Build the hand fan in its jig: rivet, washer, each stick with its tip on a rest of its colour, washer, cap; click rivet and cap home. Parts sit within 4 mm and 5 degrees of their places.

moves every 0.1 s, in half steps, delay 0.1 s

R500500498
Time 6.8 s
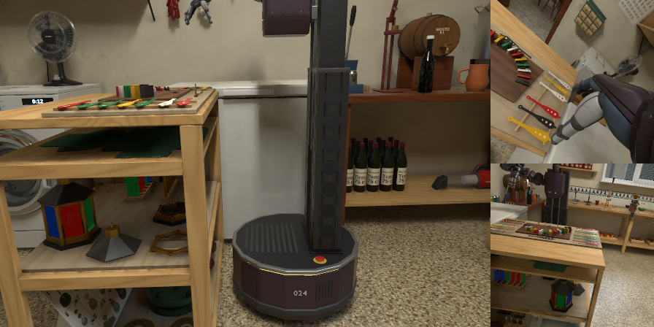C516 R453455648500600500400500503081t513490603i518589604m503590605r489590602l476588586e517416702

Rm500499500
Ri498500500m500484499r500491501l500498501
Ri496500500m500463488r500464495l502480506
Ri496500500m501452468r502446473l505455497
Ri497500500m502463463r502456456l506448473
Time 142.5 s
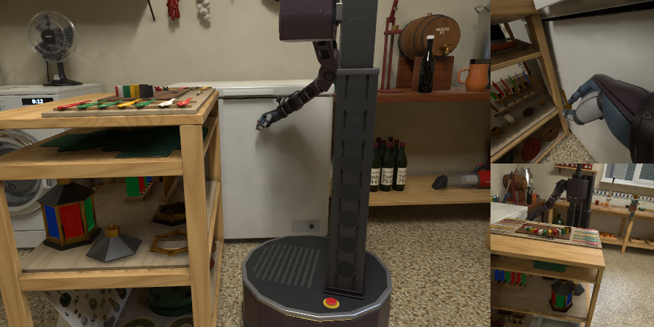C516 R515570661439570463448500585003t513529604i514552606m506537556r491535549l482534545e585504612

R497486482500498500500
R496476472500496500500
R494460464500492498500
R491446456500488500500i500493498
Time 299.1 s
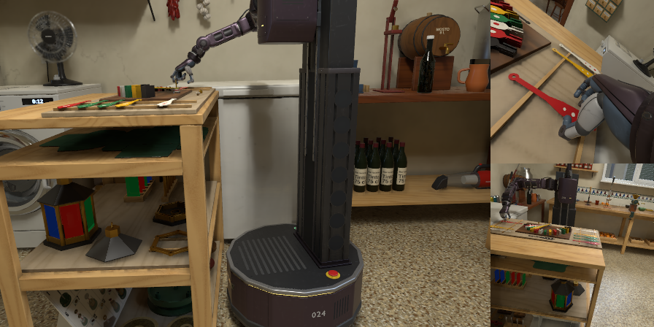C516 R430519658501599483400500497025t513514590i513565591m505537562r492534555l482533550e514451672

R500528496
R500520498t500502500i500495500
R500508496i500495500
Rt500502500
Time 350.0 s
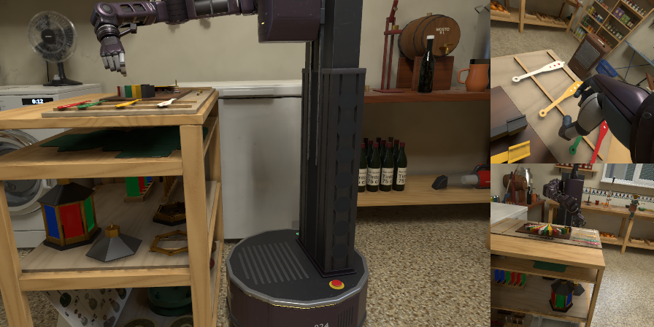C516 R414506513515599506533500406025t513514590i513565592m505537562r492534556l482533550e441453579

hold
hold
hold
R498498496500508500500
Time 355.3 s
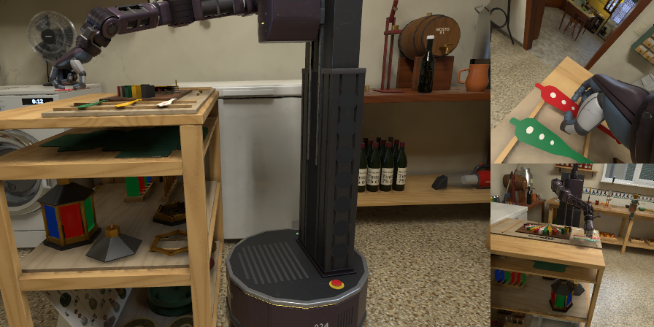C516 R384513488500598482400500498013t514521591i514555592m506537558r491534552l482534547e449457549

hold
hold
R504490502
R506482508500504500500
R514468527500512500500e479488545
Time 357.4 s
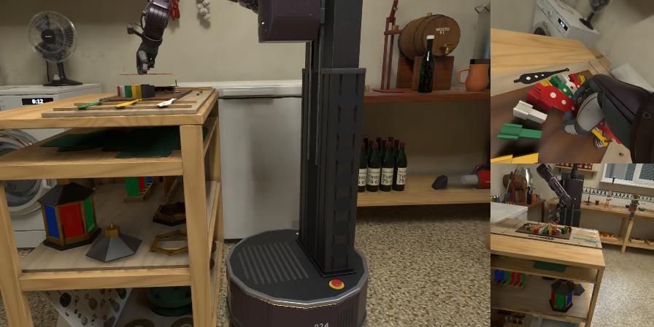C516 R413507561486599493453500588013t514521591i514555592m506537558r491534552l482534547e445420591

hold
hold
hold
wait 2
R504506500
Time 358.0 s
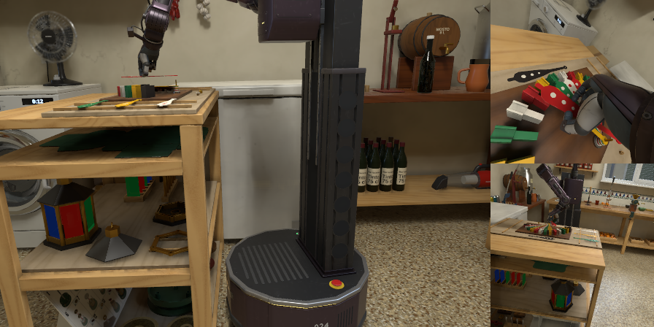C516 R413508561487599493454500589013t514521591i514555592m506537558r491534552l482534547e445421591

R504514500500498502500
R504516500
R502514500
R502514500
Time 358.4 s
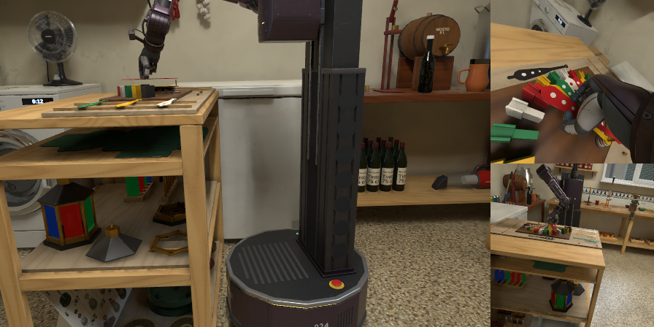C516 R413511561486599493453499588013t514521591i514555592m506537558r491534552l482534547e445422591

R502516498
R502512498
hold
hold
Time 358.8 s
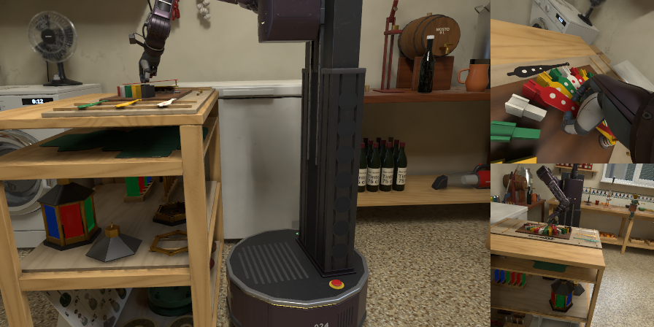C516 R413513561486599493453499588013t514521591i514555592m506537558r491534552l482534547e444424590

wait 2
R504494498496502504500
R504490498494502508500
R504494498494502506500
R502500500
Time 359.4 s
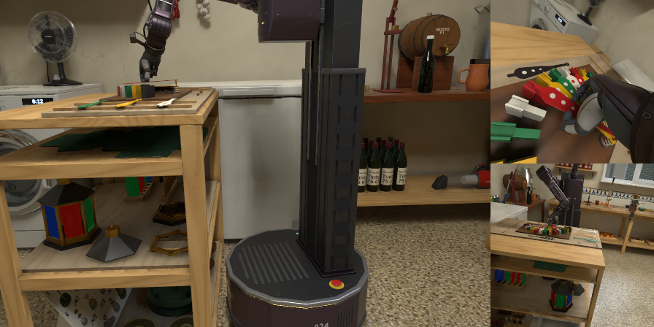C516 R413512561483598491454500589013t514521591i514555592m506537558r491534552l482534547e444424591

R502504498
R502504498
hold
hold
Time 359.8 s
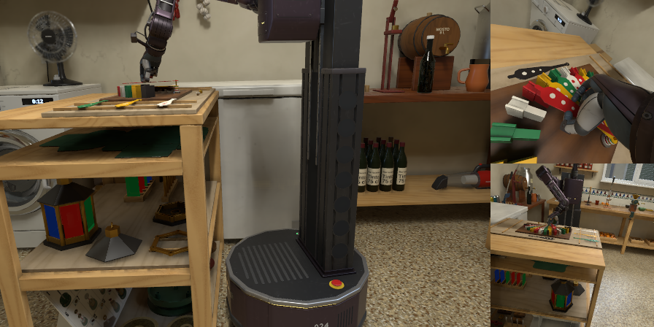C516 R413513561482598490454501589013t514521591i514555592m506537558r491534552l482534547e444424591

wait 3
R502506500500500502500
R502512500500500504500
R502514500
R502510498
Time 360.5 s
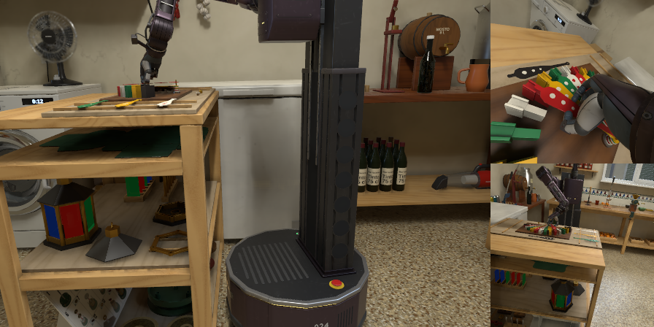C516 R413515561481598490454500589013t514521591i514555592m506537558r491534552l482534547e444426591

R502506498
hold
Rt499501499i501496498
hold
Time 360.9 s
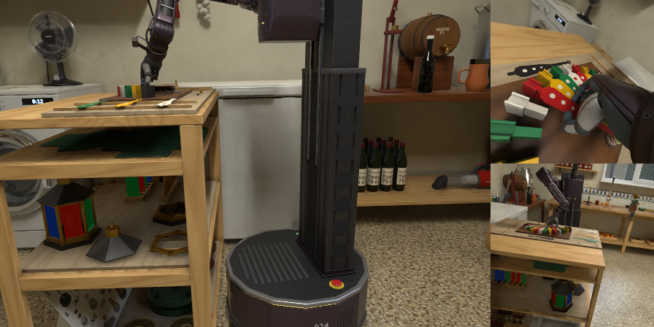C516 R413516561481598490454500589013t514521591i514555592m506537558r491534552l482534547e443427591

hold
hold
Rt500501500i500498499
Rt501500500i499500500
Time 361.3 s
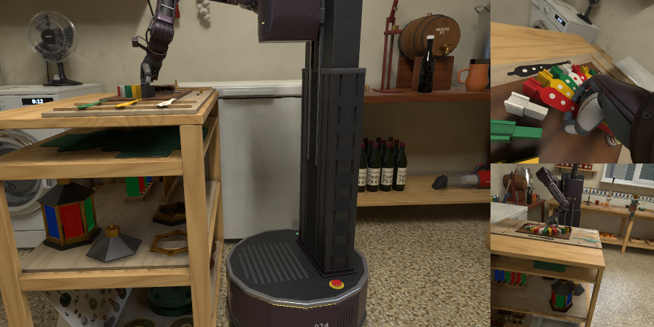C516 R413516561481598490454500589013t514521591i515555592m506537558r491534552l482534547e443427591

Rt500498500i500502500
Rt500495500i500505500
Rt499492500i499510500m500500501r500500501l500500501
Rt499495500m500500502r500500502
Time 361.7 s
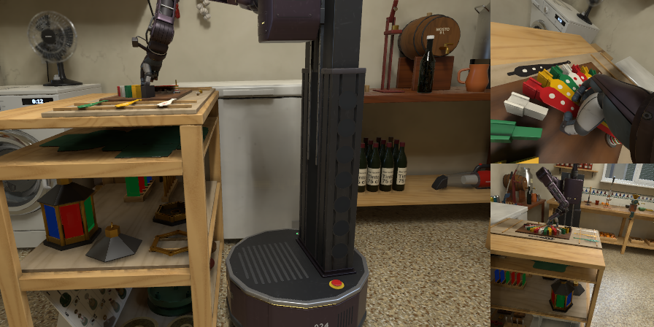C516 R413516561481598490454500589020t514516591i514559592m506537558r491534552l482534547e443427591

Rm500500503l500499502
Rm500500503r500500502l501499502
hold
Rr500500501
Rr500500501
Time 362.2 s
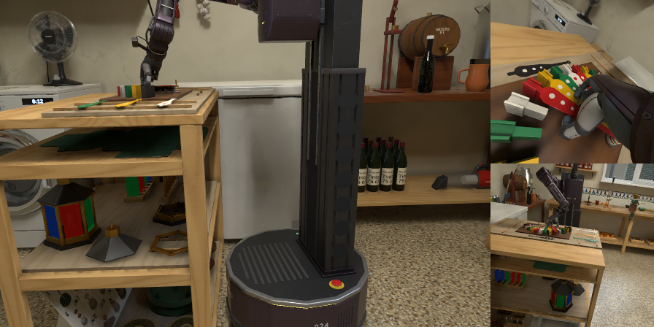C516 R413516561481598490454500589025t513514591i513565592m506537562r491534555l482533550e443427591

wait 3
R502494500
R502486500e504486498
R504472496
R506456492500498500500
R513452479502490500500
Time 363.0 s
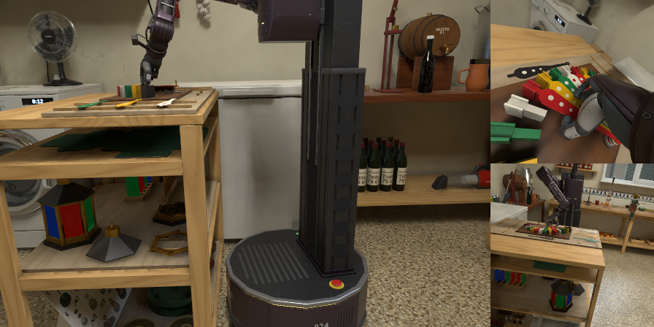C516 R414511561481598490454500589025t513514591i513565592m506537562r491534555l482533550e445423591

R522460459502482500500
R534474426502468500500e504478460
R546488395502456498500e500486436
R557496376502446498500e499492422
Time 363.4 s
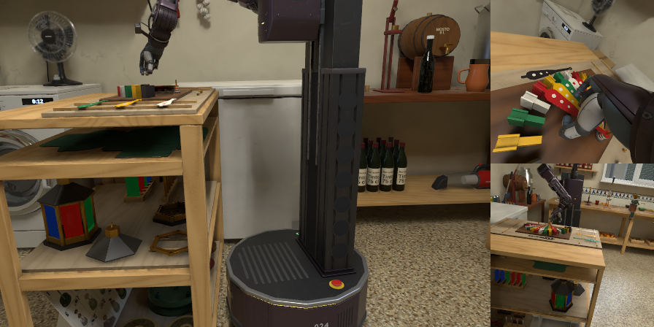C516 R418506552483598488441499581025t513514591i513565592m506537562r491534555l482533550e446418584

R562500366502442498500e503498412
R564500364500440498500e507500413
R564500362500440498500e511506413
R564502362502438500500e511514417
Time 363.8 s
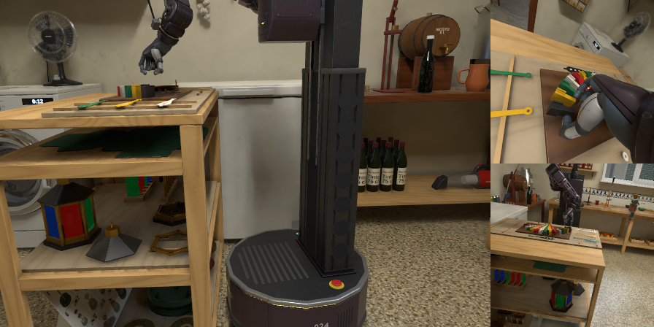C516 R430506526489598484415499553025t513514591i513565592m506537562r491534555l482533550e447418567

R564504362502438500500e502542434
R561514370502442500500e493572450
R553528383500448498500e488596465
R541544407500458498500e490606473
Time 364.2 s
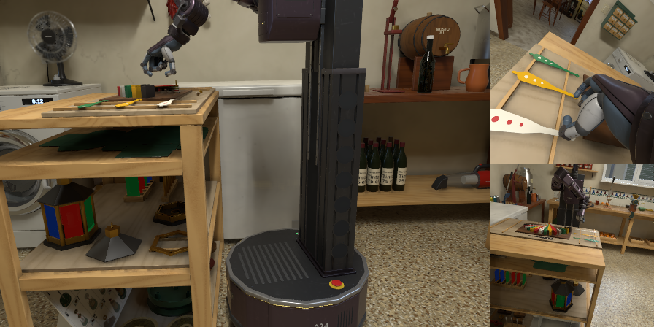C516 R444508498497599483401499511025t513514591i513565592m506537562r491534555l482533550e447430555

R528554436500472500500e493602484
R516552465500484502500e497584490
R507542486
R502524498
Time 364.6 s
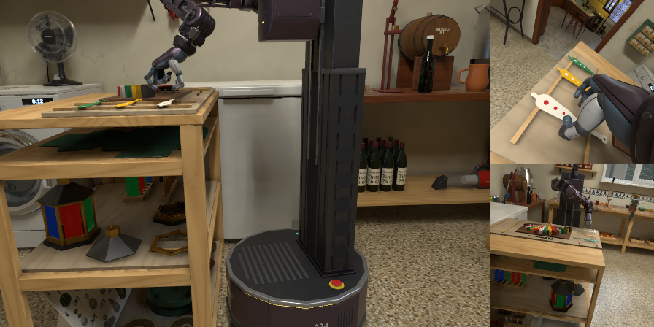C516 R448517489500599484400499497025t513514591i513565592m506537562r491534555l482533550e446446552

R500508500
R500502500
hold
hold
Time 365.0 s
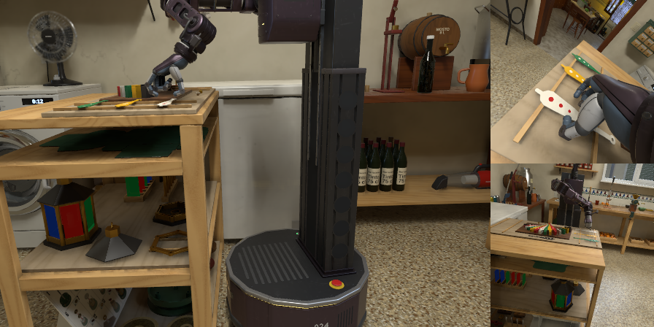C516 R447519489500599483400499497025t513514591i513565592m506537562r491534555l482533550e446447552

hold
hold
R500500502
hold
hold
R502500500
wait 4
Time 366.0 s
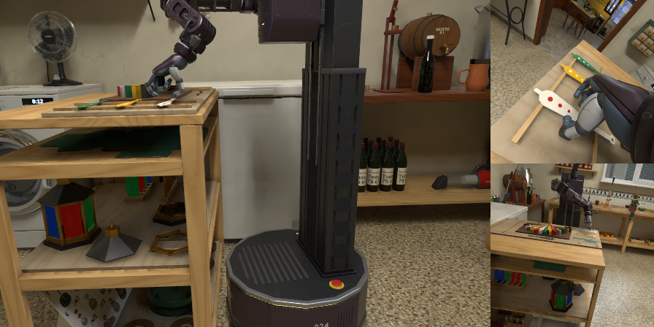C516 R447519489500599483400499497025t513514591i513565592m506537562r491534555l482533550e446447553

hold
R500512500498502498500t501505500i501495500e498522508
R500524500e498530508
R500526500i500495500e500534506
R500520500i500495500e500522504
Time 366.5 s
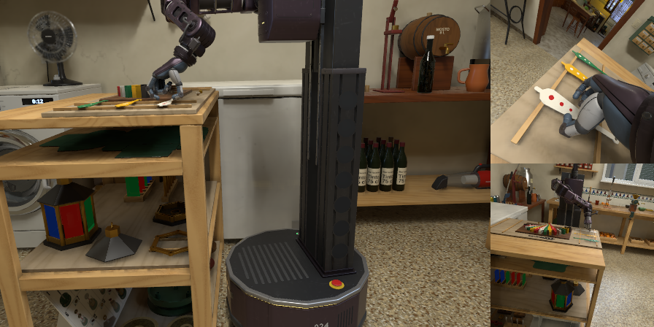C516 R447523489500598482400500498018t514518591i514560592m506537562r491534555l482533550e446451554

Ri500495500
R502504500t500497500i501495500
Rt499496500i501495500
Ri501495500
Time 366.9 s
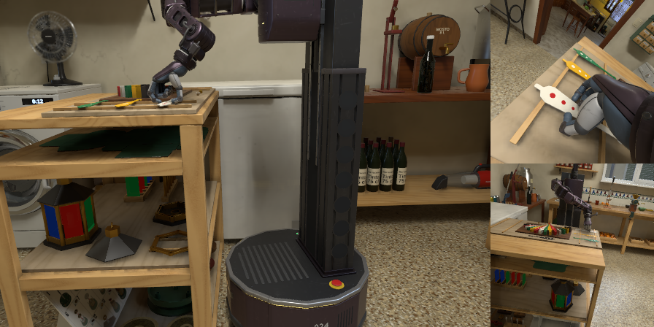C516 R447524489500598482400500498017t514517591i515554592m506537562r491534555l482533550e446453554

Ri500495500
Ri501495500
Ri500497500
Rt500504499i500498498r500500499
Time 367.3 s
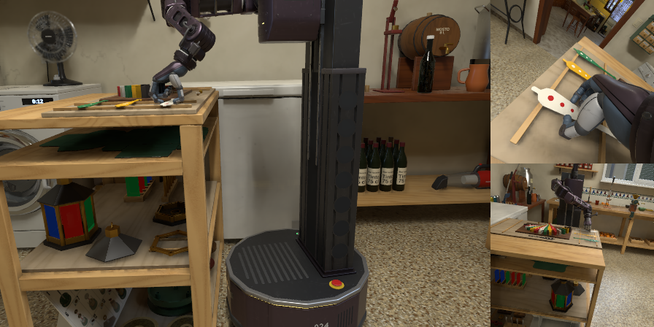C516 R447524489500598482400500498016t513515591i515550592m506537562r491534555l482533550e446453554

Rm500500498r500500498l500500499
R502498500t500504499m500500497l500500498
R502490500i500497499r500500498
R502480500m500500498r500500498e498478500
R502466500l500501499e498462498
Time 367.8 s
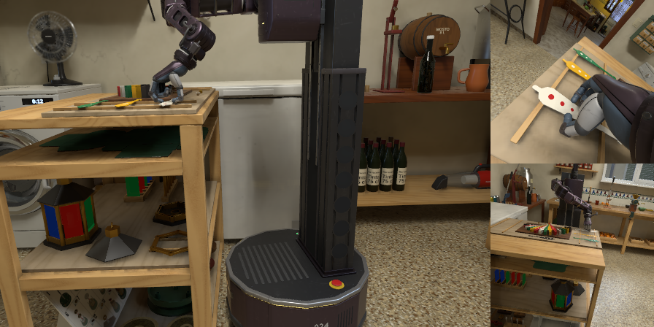C516 R447523489500598482400500498014t514517591i515551592m506537559r492534553l482533548e446451554

R500456498e498454498
R502454498
R502458500e498464504
R502474500e500474502
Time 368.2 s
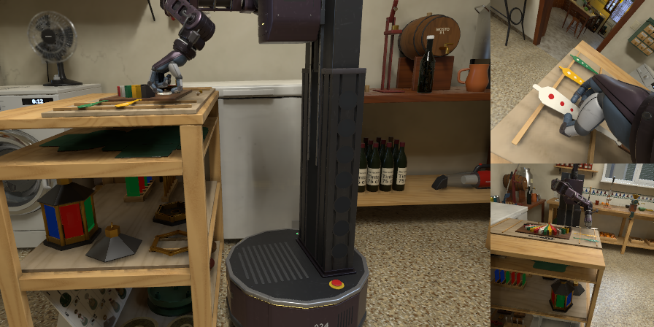C516 R447514489500598482400500498014t514517591i515551592m506537559r492534552l482534547e446444554

R500488500
hold
hold
hold
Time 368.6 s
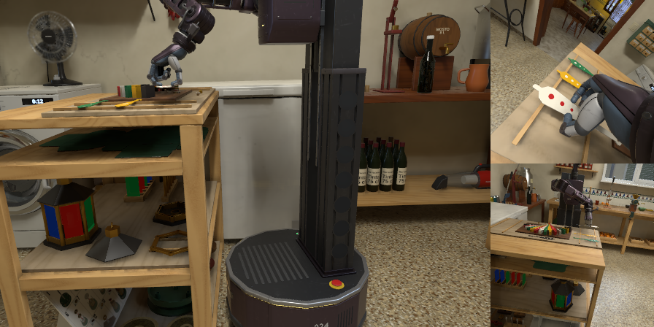C516 R447512489500598482400500498014t514517591i515551592m506537559r492534552l482534547e446442554

hold
R500492502500502500500
R497482510500504500500e498480508
R488468531500512500500e497456520
R477462557502522500500e500432528
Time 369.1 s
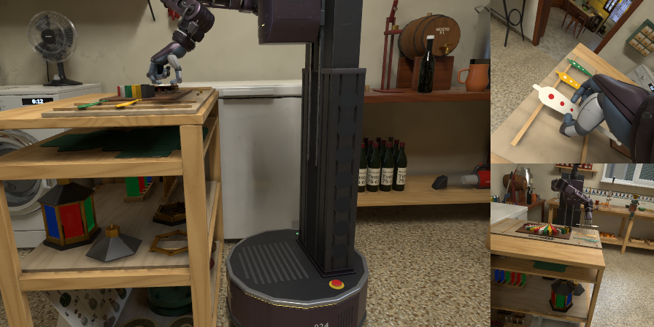C516 R446510491500598482400500502014t514517591i515551592m506537559r492534552l482534547e446438556

R463468590502534500500e504412538
R451482617502546500500e509408546
R442492634502552500500e502434564
R440496642502556500500e495466582
